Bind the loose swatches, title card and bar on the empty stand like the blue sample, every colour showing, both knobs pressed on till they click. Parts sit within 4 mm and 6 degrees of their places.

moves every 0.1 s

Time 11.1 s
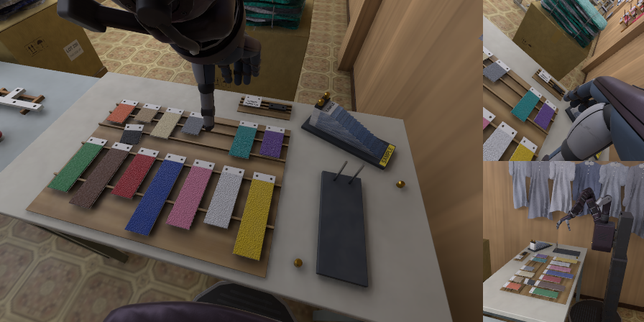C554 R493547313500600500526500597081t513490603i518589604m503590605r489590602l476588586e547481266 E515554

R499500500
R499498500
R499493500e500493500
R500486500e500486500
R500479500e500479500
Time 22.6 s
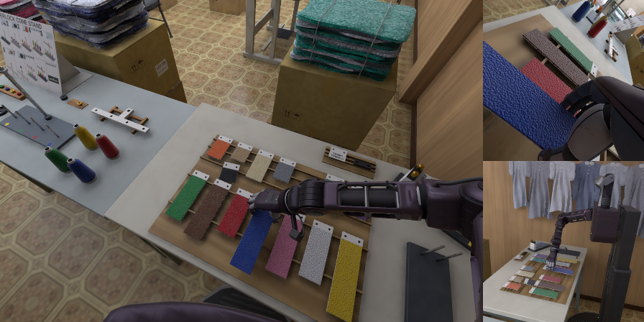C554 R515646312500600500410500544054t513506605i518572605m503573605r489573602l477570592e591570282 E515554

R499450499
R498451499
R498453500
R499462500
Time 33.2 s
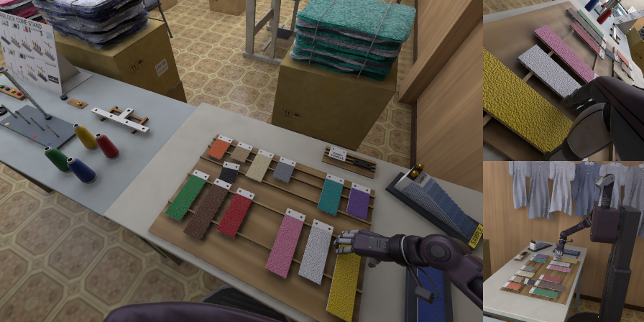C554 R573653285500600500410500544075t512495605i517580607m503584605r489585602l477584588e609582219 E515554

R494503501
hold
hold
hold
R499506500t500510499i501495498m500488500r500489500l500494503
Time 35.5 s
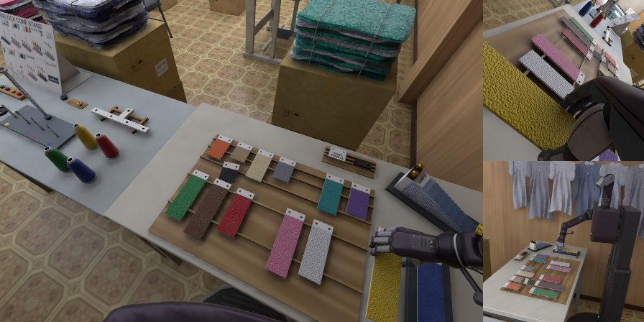C554 R590637281500600500410500544054t513506605i518572606m503572605r489572603l477569592e614566215 E515554

R555481488
R556487487500499500500
R555492488
R544500490
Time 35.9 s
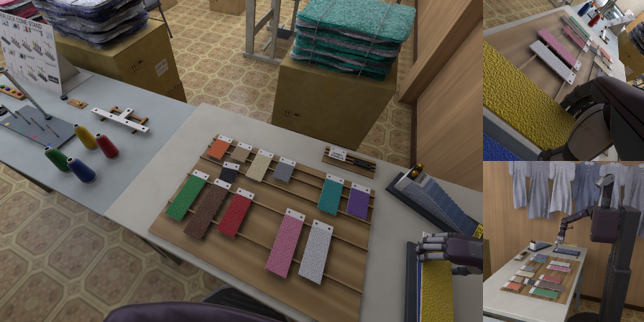C554 R612632277500600501410499543054t513506605i518572606m503572605r489572603l477569592e615557214 E515554

R531505493
R515505496
hold
R499501500
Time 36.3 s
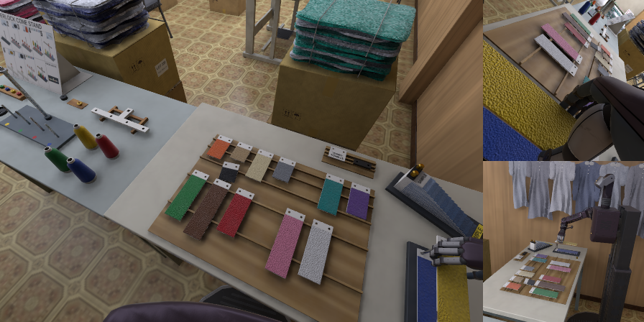C554 R618634275500600500410500543054t513506605i518572606m503572605r489572603l477569592e614561215 E515554

R499500500
hold
R501500499
R503500498499499500500
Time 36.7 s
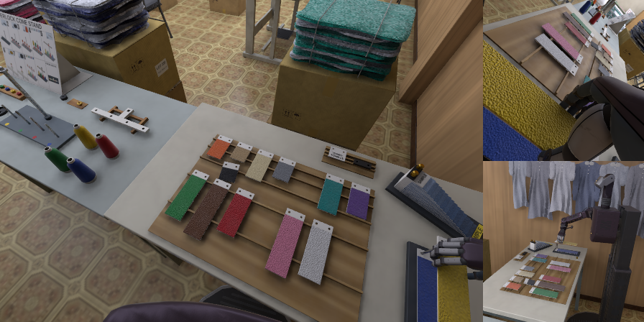C554 R618634275500600500410500543054t513506605i518572606m503572605r489572603l477569592e614561215 E515554

R504500497
R505500497499499500500
R505501497
R504502498499500500500
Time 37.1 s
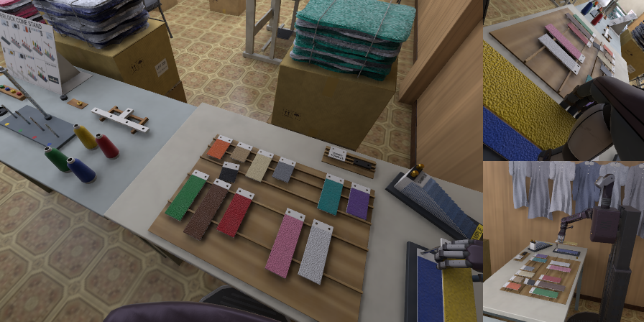C554 R621634274500600499409500542054t513506605i518572606m503572605r489572603l477569592e614562215 E515554

R502503499
R500504500
R499505500
R498506500
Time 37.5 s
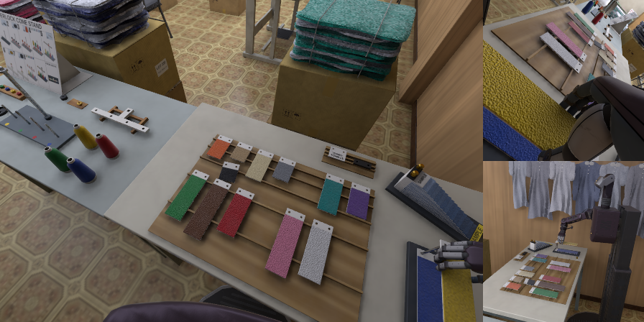C554 R621636273499600498409500542054t513506605i518572606m503572605r489572603l477569592e614564215 E515554

R499505500
R499502500
hold
hold
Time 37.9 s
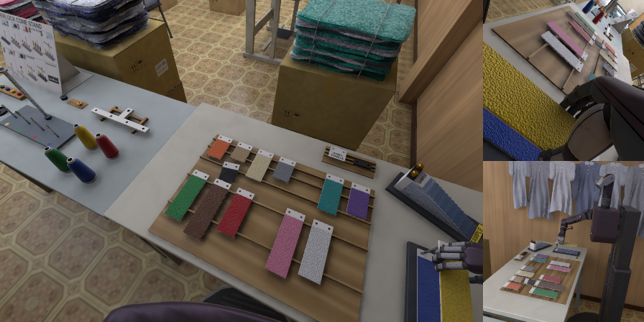C554 R621637273500600498409500542054t513506605i518572606m503572605r489572603l477569592e614565216 E515554

R499503500
R499507501
R499514501
R500519500
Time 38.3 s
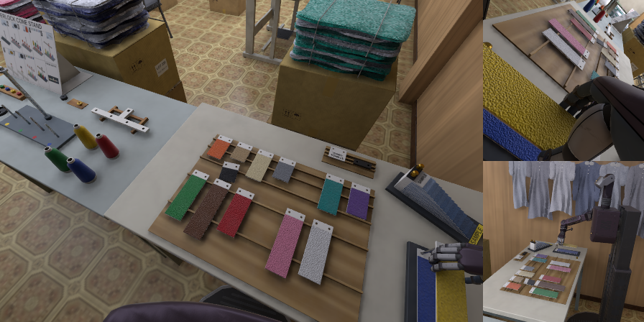C554 R621641274500600498409500542054t513506605i518572606m503572605r489572603l477569592e613568216 E515554

R499522500
R499523500
R499523500
R499523500
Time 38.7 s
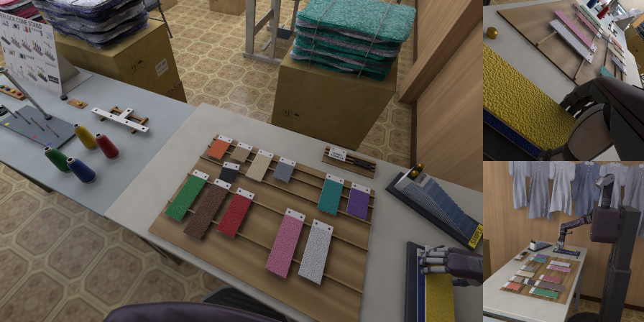C554 R621651273499600498409500542054t513506605i518572606m503572605r489572603l477569592e611576219 E515554

R499519500
R499515500
R499508500
hold
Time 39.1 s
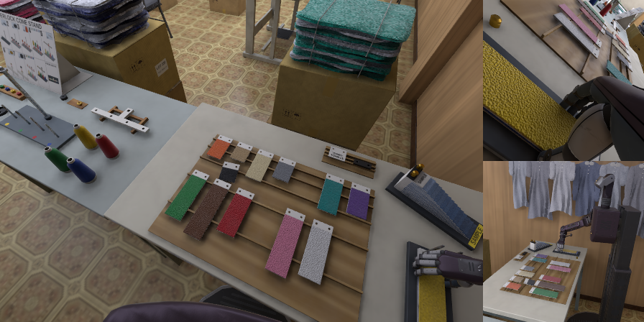C554 R621656274499600499409500542054t513506605i518572606m503572605r489572603l477569592e609581221 E515554

hold
R499500500500500500500t499509500i499496500m500497500r501498500
R500499500t500503500i500499500m500499500r500499500
R499498500t500499500i500501500m500501500r500501500l500501500
R499496500t500497500i500503500m500503500r500503500l500502500
R498491501t500495500i500505500m500505500r500505500l500504500
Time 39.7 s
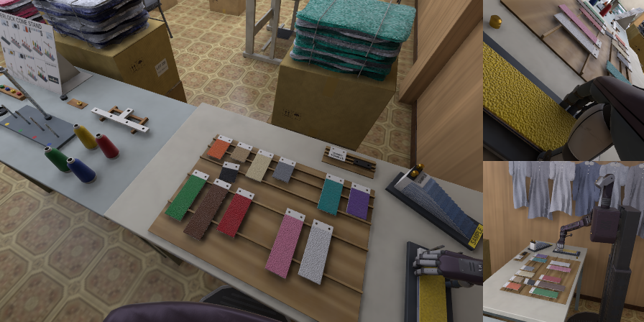C554 R621655273499600499409500542058t513504605i518574606m503574605r489573603l477570592e609580220 E515554

R495486502t500489500i500510500m500511500r500511500l500511497
R482485507t500492500e505485494
R467486513
R453488518l501503499
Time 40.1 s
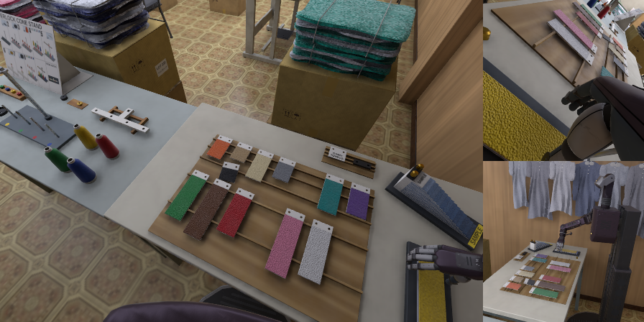C554 R615650276500600498409500542077t513494605i518583606m503584606r489584603l476580589e611575218 E515554

R447490520
R444492521l500502499
R444494522l500502499
R444496522
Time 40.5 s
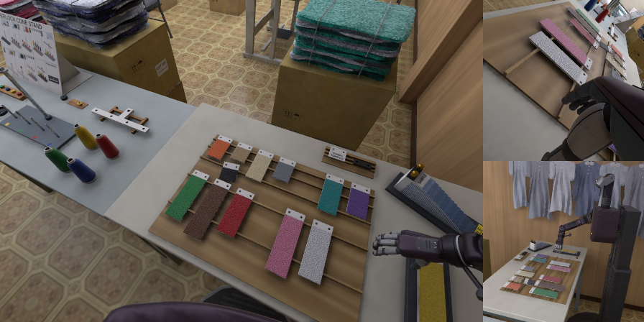C554 R594647284500600498409501542077t513494605i518584606m503584605r489584603l477582589e611576218 E515554

R444496523
R444497523501501500500
R443497522
R443498522
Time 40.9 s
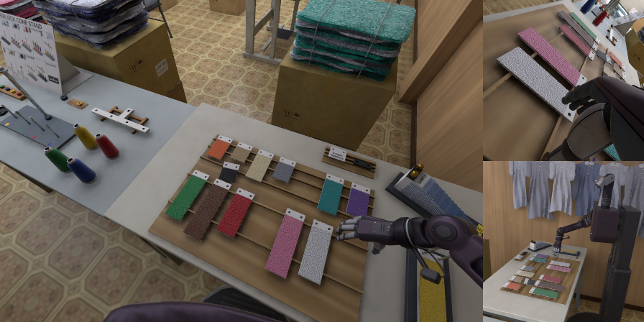C554 R572646293500600499409501542077t513494605i518584606m503584605r489584603l477583588e608584224 E515554

R443498522
R444499522
R445499522
R443500522
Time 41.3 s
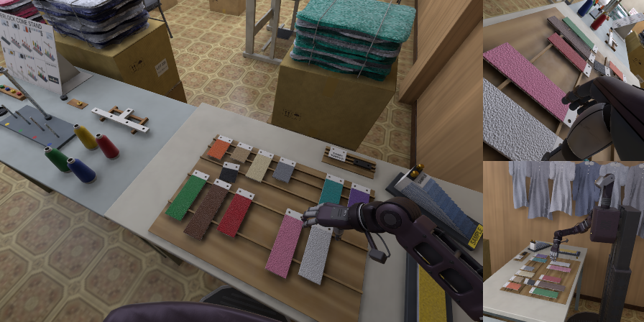C554 R550646302500600499409501542077t513494605i518584606m503584605r489584603l477583588e600596235 E515554

R443500522
R444501521
R444501522501501500500
R444502522
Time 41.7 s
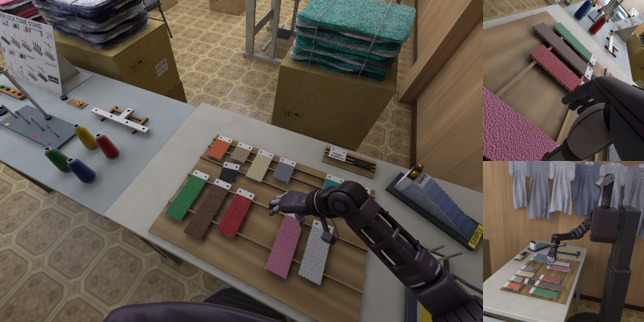C554 R528646310500600499410501543077t513494605i518584606m503584605r489584603l477583588e588606249 E515554

R444502522
R444502521
R444503521
R444505521
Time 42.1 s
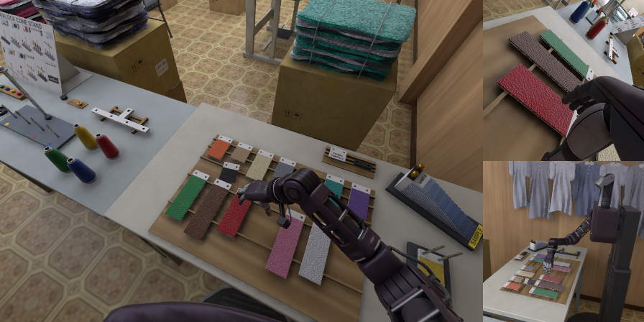C554 R506647319500600499410501543077t513494605i518584606m503584605r489584603l477583588e571611261 E515554

R444506521e458499530
R445507521e460494531
R449509520e460494526
R459512516501501500500e464497517
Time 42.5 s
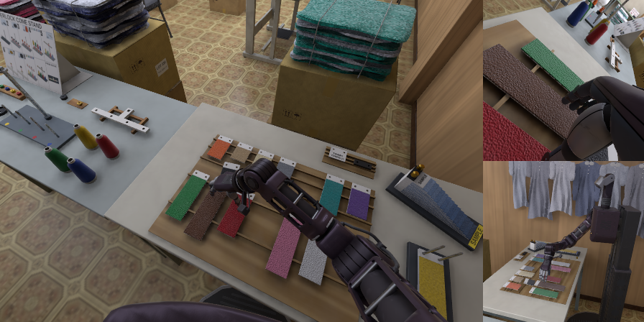C554 R485650327500600499410501543077t513494605i518584606m503584605r489584603l477583588e554610273 E515554

R472513510
R486509505
hold
hold
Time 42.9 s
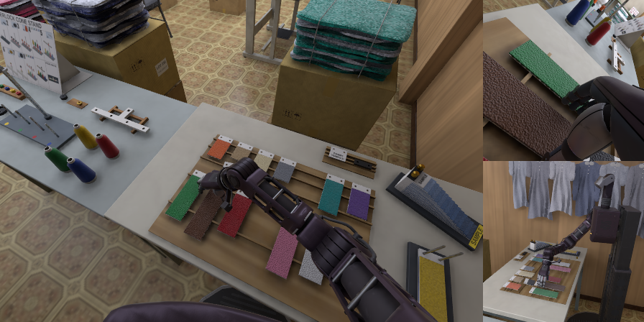C554 R478654330501600500410501544077t513494605i518584606m503584605r489584603l477583588e547609276 E515554

hold
hold
hold
R500501499
hold
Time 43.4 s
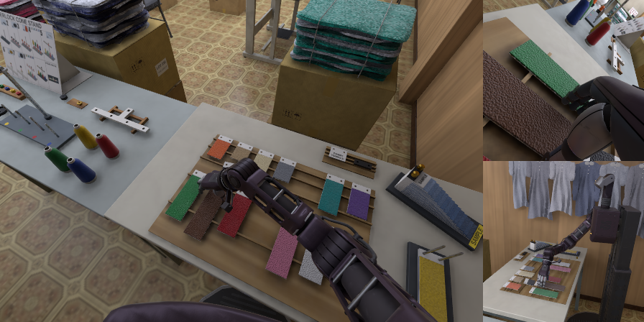C554 R478654330500600500410500544077t513494605i518584606m503584605r489584603l477583588e547609275 E515554

hold
hold
R499506499t500511500i500489500m500489500r500489500l500490504
R499512499
R499511499t500510499i500491499m500489499r500490499l500494502
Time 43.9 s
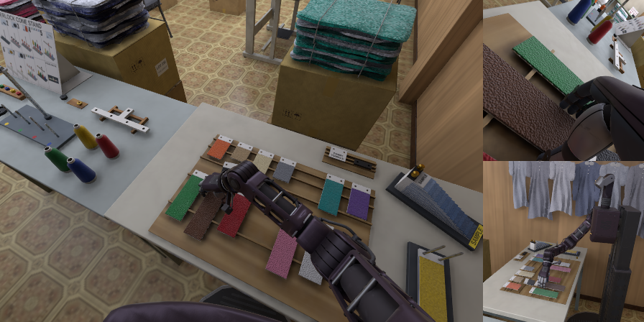C554 R478657330500600500410501544058t513504605i518574606m503575605r489574603l477574592e546610275 E515554

Rt500501499i500498499l500497500
Ri500501500m501500500r500495500l500497500
Rt500506500i500499500r500497500l499498499
Rt500511500i500496500m500499500r500498500
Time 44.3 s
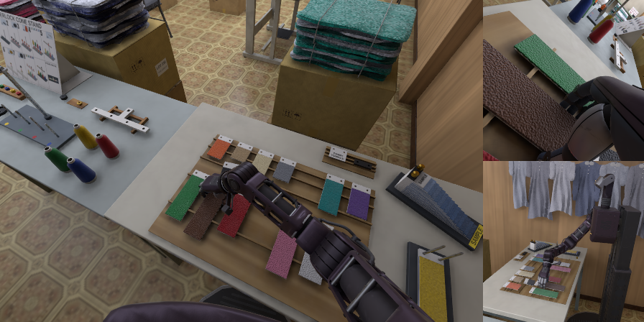C554 R478657330500600500410500544057t513504604i518573605m504573605r489571602l477569593e546610275 E515554

Rt500512500i500495500m500497500
Rt500513500i500492500m500494500l500500499
Rl500498500
Rr501497500
Rt500513499
Rm500496499
R502494499
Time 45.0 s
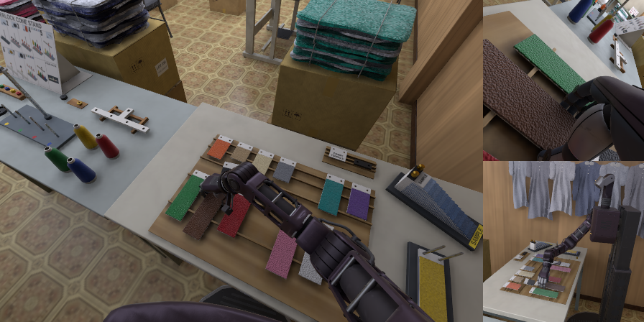C554 R478657330500600500410500544054t513505604i518572605m504572605r490572602l477568592e546610275 E515554

R506484497
R517475493
R533471486
R546474481
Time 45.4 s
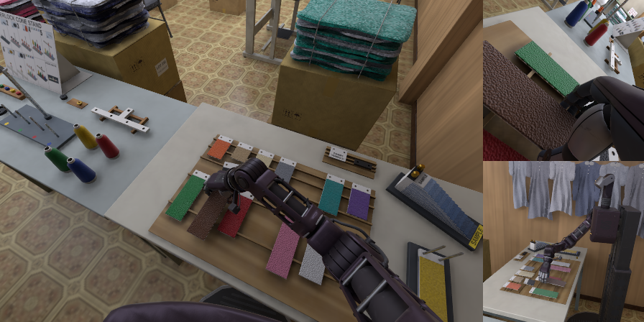C554 R484649327500600500410500544054t514506604i518572605m504572605r490572602l477568592e554610273 E515554

R553478479
R555483478
R556486477
R556488477
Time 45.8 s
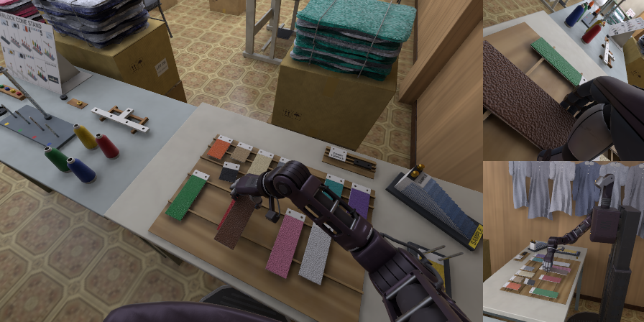C554 R506641319500600501410500544054t514506604i518572605m504572605r490572602l477568592e574608264 E515554

R556489477
R556490477
R556492477
R556493478
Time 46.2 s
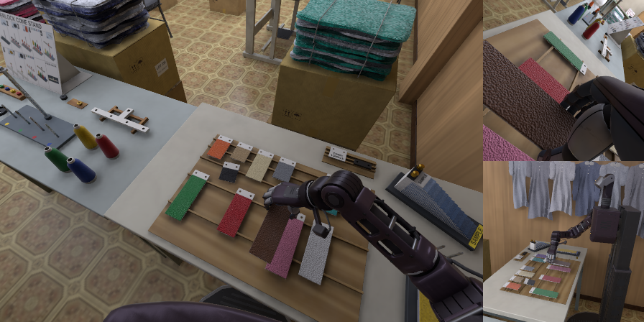C554 R528637310500600500410500544054t514506604i518572605m504572605r490572602l477568592e592601251 E515554

R557493478
R556493478
R556494477
R555495477
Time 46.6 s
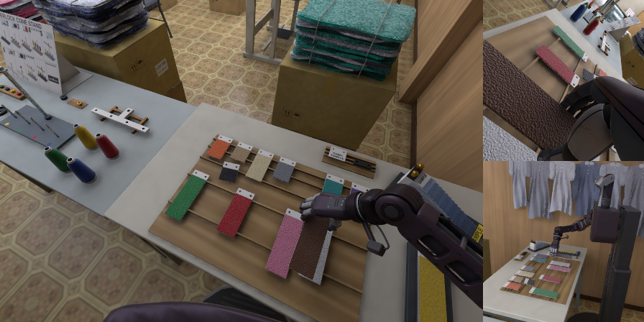C554 R550635301500600500410500544054t514506604i518572605m504572605r490572602l477568592e605589236 E515554

R556495478
R557496478
R557496478
R556497478
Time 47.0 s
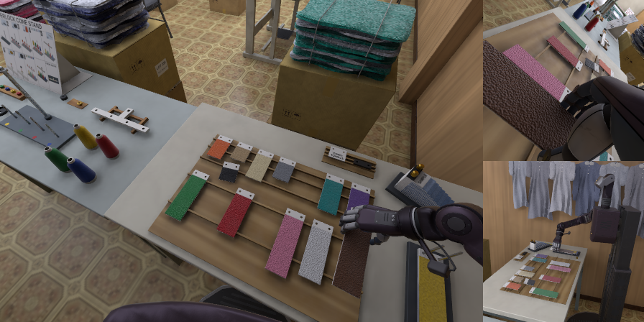C554 R573633292500600500410500544054t514506604i518572605m504572605r490572602l477568592e613573223 E515554

R556497478
R555498478
R556499478
R556500477
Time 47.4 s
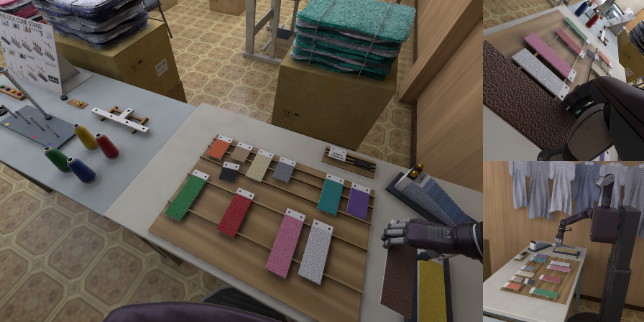C554 R596632284500600500410500544054t514506604i518572605m504572605r490572602l477568592e615561216 E515554

R556501478500499499500
R549503480
R538505485
R523505491
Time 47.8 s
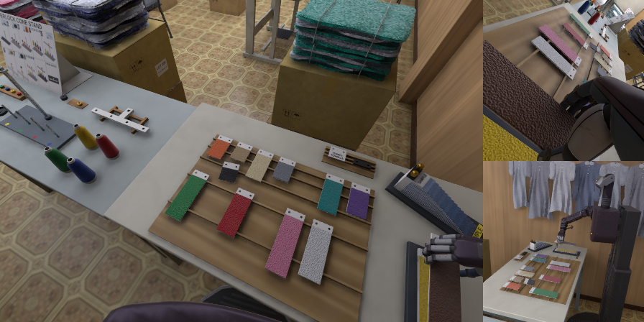C554 R615633276500600501410500543054t514506604i518572605m504572605r490572602l477568592e615558215 E515554

R510503496
hold
hold
R498499500499500500500
